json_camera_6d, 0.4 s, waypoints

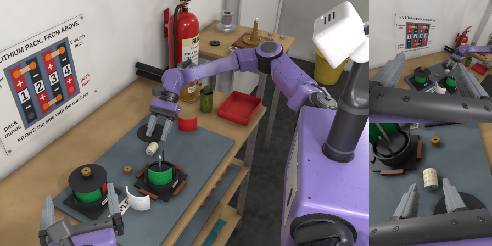R -97 42 1202, -30 94 -14, -92 -25 30, 46. L -180 133 605, -28 -55 79, 96 -17 22, 94. Base. Camera 849, 0 -78 -63
{"right": {"position": [-0.097, 0.042, 1.202], "rotation": [-0.245, -0.221, -0.944, -0.921, -0.252, 0.298], "gripper": 0.046}, "left": {"position": [-0.180, 0.133, 0.605], "rotation": [-0.014, -0.819, -0.574, 0.960, -0.172, 0.222], "gripper": 0.094}, "base": [0.000, 0.000, 0.000]}

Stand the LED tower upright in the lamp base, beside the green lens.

{"right": {"position": [-0.108, 0.077, 1.196], "rotation": [-0.246, -0.222, -0.944, -0.921, -0.251, 0.299], "gripper": 0.046}, "left": {"position": [-0.180, 0.133, 0.605], "rotation": [-0.014, -0.819, -0.574, 0.960, -0.172, 0.222], "gripper": 0.094}, "base": [0.000, 0.000, 0.001]}
